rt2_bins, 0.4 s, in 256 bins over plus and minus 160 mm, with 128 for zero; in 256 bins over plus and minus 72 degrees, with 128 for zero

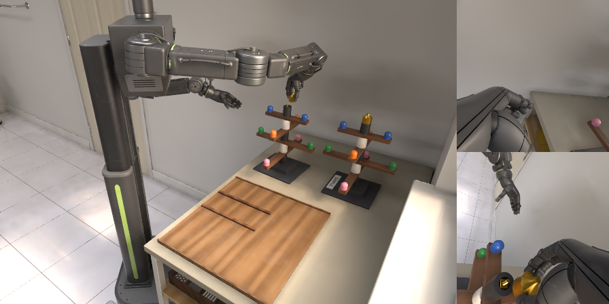R 582 18 321, 1 0 -100, -22 98 0, 24, tips 13 20 104, 21 57 105, 6 57 105, -9 35 47, -18 35 43. L 371 261 200, 61 -61 -51, -63 -76 16, 81, tips 13 10 103, 18 -89 104, 3 -90 105, -11 -90 102, -24 -88 86. Base. Camera 257 -1151 742, 5 87 -49, 100 -6 -1

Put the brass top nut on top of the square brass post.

0 118 124 124 129 127 128 228 129 128 128 128 128 128 128 127 127 128 129 128 128 128 128 128 128 128 128 128 128 0 128 128 128 128 128 128 128 128 128 128 128 128 128 128 128 128 128 128
